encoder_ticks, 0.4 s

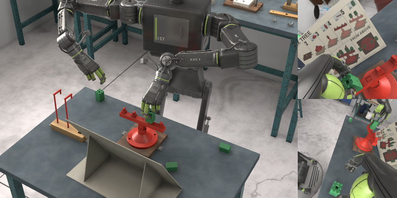R joints 91 95 -101 122 122 -63 -46, 283 -299 133, -24 11 -97, 40 92 1, 62, tips 15 8 124, 24 85 125, 7 85 125, -10 40 66, -22 39 59. L joints 100 30 -101 112 59 -68 78, 491 36 176, 0 -3 -100, -98 22 -1, 25, tips 15 -25 124, 24 -65 126, 6 -65 125, -10 -43 56, -22 -42 51. Torso joints 469. Base. Camera 1808 512 1327, -74 -27 -61, -34 94 -1
3087,3127,894,3436,3434,1330,1529,62,15,8,124,24,85,125,7,85,125,-10,40,66,-22,39,59,3188,2392,895,3318,2723,1275,2934,25,15,-25,124,24,-65,126,6,-65,125,-10,-43,56,-22,-42,51,469,0,0,2048

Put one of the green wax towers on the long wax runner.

3036,3106,854,3419,3417,1402,1483,63,15,7,124,24,85,125,6,86,125,-10,40,66,-22,39,59,3191,2395,897,3321,2726,1272,2932,41,15,-13,124,23,-77,125,6,-78,125,-11,-42,58,-21,-41,53,469,0,0,2048
